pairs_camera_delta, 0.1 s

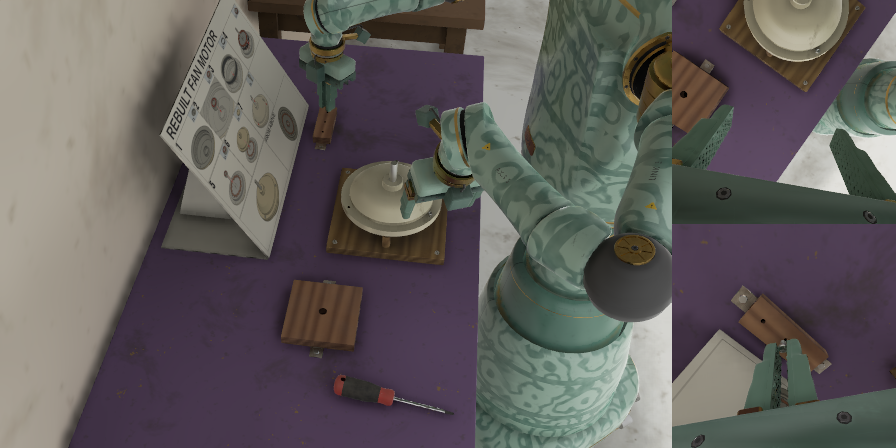R -18 -250 1635, -1 68 73, 74 49 -45, 8. L 155 -30 1207, -9 39 91, 97 -19 17, 90. Base. Camera 1090, 0 -68 -73

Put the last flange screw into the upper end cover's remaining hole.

R: position x=+6 y=+23 z=-46 rotation rx=+0.0 ry=+2.1 rz=+2.2 grip=+1 | L: position x=+0 y=+1 z=+0 | base forward=+0 left=+0 turn_left=+0.0
